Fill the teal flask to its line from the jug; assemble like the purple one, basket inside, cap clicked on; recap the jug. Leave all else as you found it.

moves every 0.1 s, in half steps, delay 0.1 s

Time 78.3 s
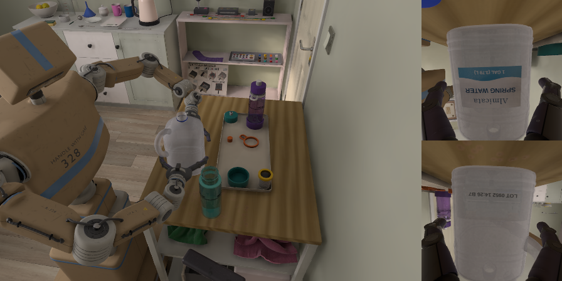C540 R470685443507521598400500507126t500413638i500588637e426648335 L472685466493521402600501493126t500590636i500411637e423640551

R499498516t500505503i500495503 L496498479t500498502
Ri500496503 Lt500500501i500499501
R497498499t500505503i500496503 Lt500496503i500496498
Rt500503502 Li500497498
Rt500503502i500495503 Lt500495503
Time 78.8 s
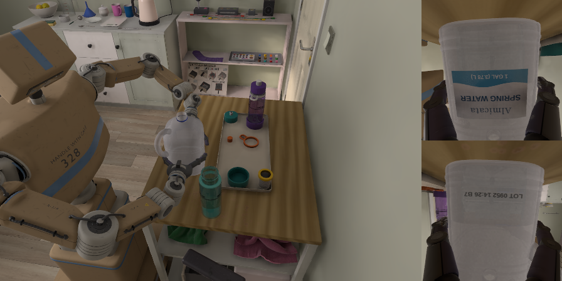C540 R471686446507521597400500507126t500419642i500583641e426649338 L472686463493521402600501493126t500584640i500416641e424640550

Rt500503502i500495503 Lt500495503
Rt500501500i500497502
Rt500510504i500481507 Lt500497501i500509504
Rt500521507i500465509 Lt500488504i500524509
Rt500528507i500455508 Lt500478507i500539511
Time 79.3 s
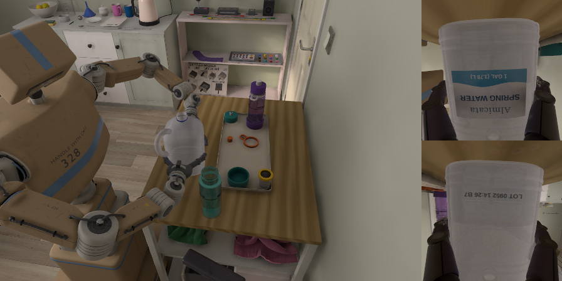C540 R470686445507521597400500507126t500421643i500580643e426649338 L472686463493521402600500493126t500580643i500417641e424640550

Lt500473507i500542509
Rt500529507i500455508 Lt500473507
Lt500471507i500543508
Lt500468508i500546508
hold
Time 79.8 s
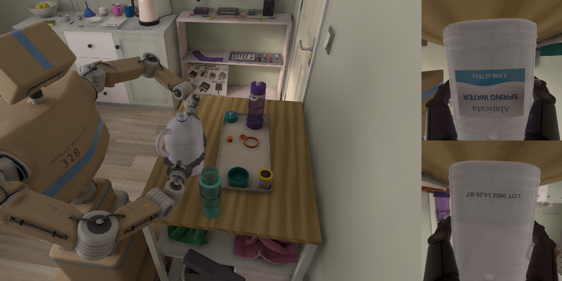C540 R470686445507521597400500507126t500426646i500574645e426649338 L472686463493521402600500493126t500574645i500425645e424640550

L497498495
hold
hold
R499490503 L496490493
R499482503 L496482493
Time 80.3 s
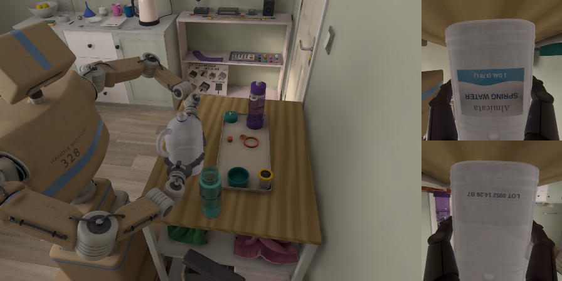C540 R470686445507521597400500507126t500427646i500573646e426649338 L472686463494521402600501493126t500573647i500427646e424640550

R496472502503500501500 L496472493500502500500
R495460503504500503500 L494462492499502503500
R492450502503500505500 L489452492498502505500
R489440501502502513500 L489442492499504512500
R483432498504504525500 L485434488501504524500
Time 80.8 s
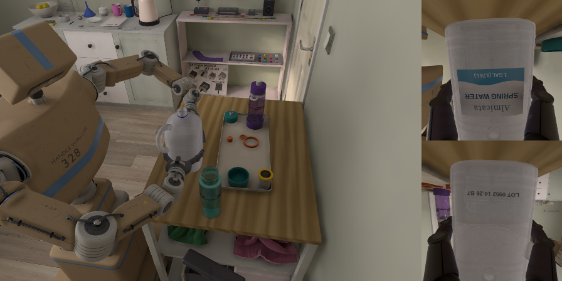C540 R470679445507522597400496508126t500427646i500572646e427646336 L471679463492521403600505493126t500573647i500427646e422638552

R476428492506504538500 L478430484503506537500t500469506i500541506
R469434487507504548500e496482475 L473436478504506547500
R466444482508504554500e493490472 L469446471503506555500
R466452473509504561500e489498470 L466454464505506558500
R467460466511502560500t500526505i500462505e485504467 L466460457506504560500
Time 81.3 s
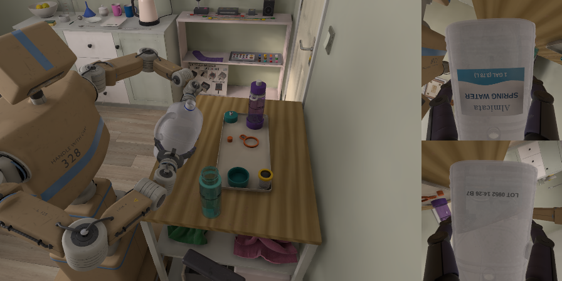C540 R463665441503520598411457511126t500427646i500572647e425641328 L465665459480519404589544490126t500573647i500427646e423634552

R470462455509500556500e481506463 L467462445505502558500
R474464446509498552500e478506462 L470466437504498552500
R480466439508498546500 L473468431504496543500
R480470434507496539500 L475470425504496538500
R482474430505494531500 L476472422501496533500
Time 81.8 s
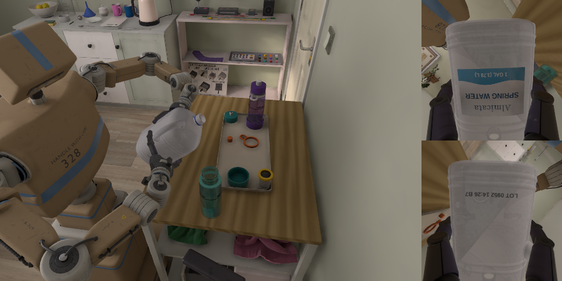C540 R456658427494513599441420507126t500426645i500571647e419642316 L458658445473513405559581494126t500574646i500428647e427637548

R484476430503494528500t500528506i500465505 L478476422500494527500
R484480430503496523500 L479478421500496522500e531516464
R484484430503496519500 L478482419500496518500i500539505e534514458
R485486427502496517500 L479484416501496515500
R484488430502496513500 L479488421499498512500
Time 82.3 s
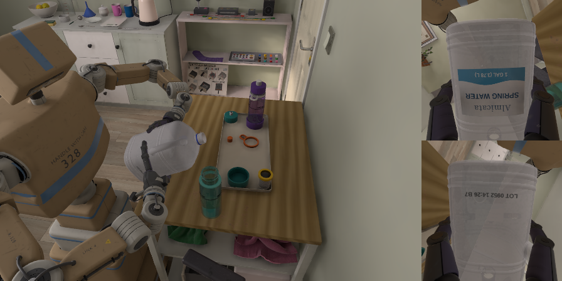C540 R453655406488508599460408503126t500425645i500570647e410641305 L454655425475509404539592498126t500574646i500428647e434642540

R483492432501498511500 L481492424498500510500
R486494438500500509500 L485494427500500509500
R490498451501502506500 L492494441500500504500
R497498468502502504500t500530506i500466505 L498496456499502503500
R499496485 L499494476
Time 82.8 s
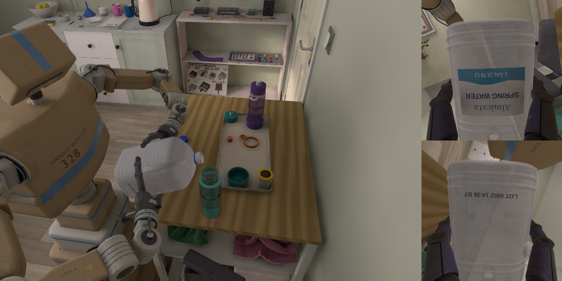C540 R450655389487506599469405502126t500425645i500570647e401640297 L451655407474507404531595499126t500574646i500428647e441647528

L497492490
hold
Lt500467506i500538506
R497492508500500500500 L496488497
R496486509500500509500 L496484500499500507500
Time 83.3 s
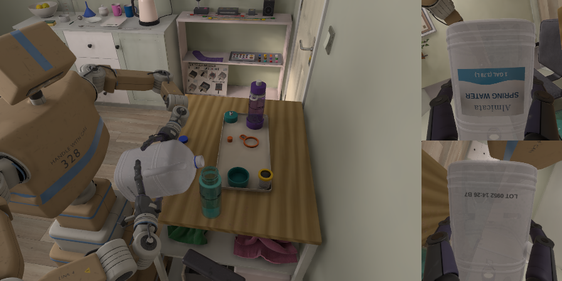C540 R450656388488506599469405502126t500425645i500570647e400640296 L452656406473507404530595498126t500574646i500428647e442648525

R495478512502500517500i500467505 L494476501500500518500
R497476511502500521500 L496472500500500522500
R499474507503500523500 L497472499500500522500
R501472506503500523500 L498470496500500522500
R501472506502500521500 L498470496499500521500
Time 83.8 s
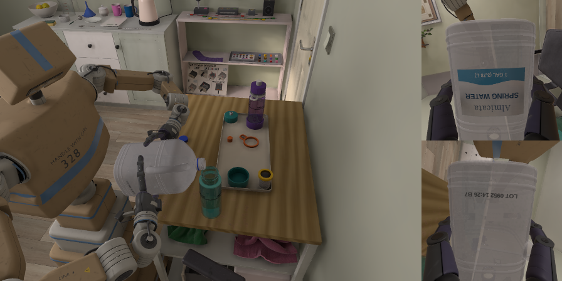C540 R450652388487503599487401501126t500425645i500570647e400641296 L452652406473503404513599500126t500574646i500428647e442649525

R498478505500500513500i500452503 L498476496499500512500t500467505i500548505
Rt500535506
hold
hold
R497490508 L496488497499500498500
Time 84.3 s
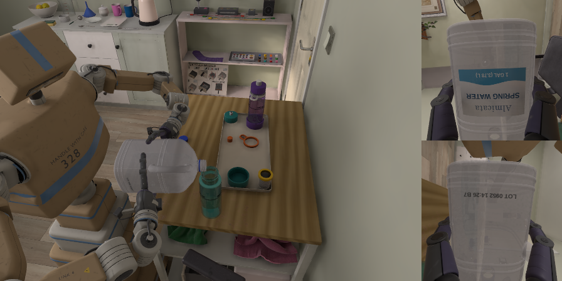C540 R451650388487501599495400500126t500424645i500569647e400642296 L452650406473501404504600500126t500575645i500429647e441649525

R497480508500498504500 L496478497500500504500
R497470508501498511500 L497468499500500509500
R499472507500500509500 L499470498500500509500
R499480507499500507500 L498478496500500504500e508488494
R496486506
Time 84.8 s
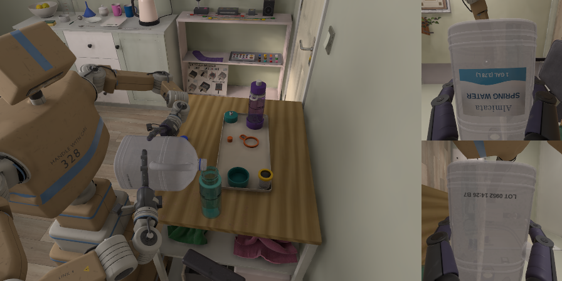C540 R451646388487499599502400500126t500424645i500568647e401642297 L452646406473499404497600500126t500575645i500430648e442649525

L496488497500500500500
R496490506 L496488497
R496488506500500500500
L496488497
hold
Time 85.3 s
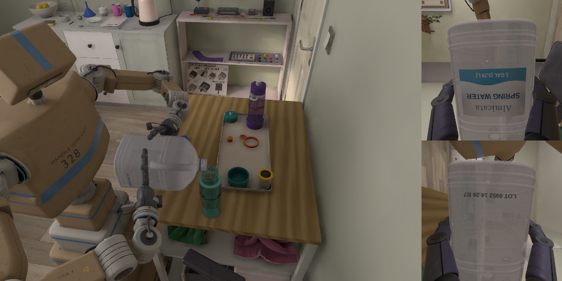C540 R451645388487499599504400499126t500424645i500568647e401642297 L452645406473499404495600500126t500575645i500430648e442648525

hold
hold
hold
hold
hold
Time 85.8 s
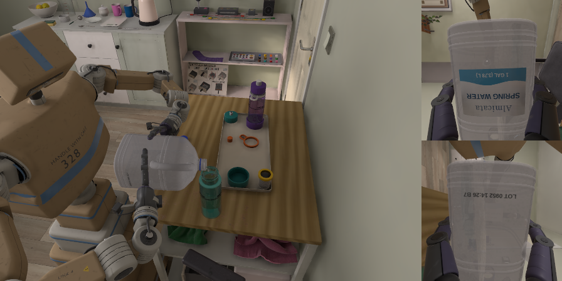C540 R451645388487499599504400499126t500424645i500568647e401642297 L452645406473499404495600500126t500575645i500430648e442648525

hold
hold
hold
hold
hold
